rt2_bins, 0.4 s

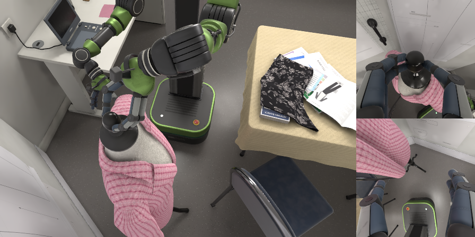R 537 -247 946, 50 19 -85, -5 -97 -25, 126, tips 0 -75 146, 12 74 147, -12 74 147. L 820 4 1421, 64 -40 -66, -53 -85 0, 32, tips 0 25 144, 12 -25 146, -12 -24 146. Camera 1063 215 1921, -48 -12 -87, -22 98 -1

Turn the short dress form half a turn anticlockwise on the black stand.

0 128 128 128 128 128 128 0 128 128 128 128 128 128 128 128 128 127 129 128 128 129 177 220 128 129 129 128 128 128 128 128 128
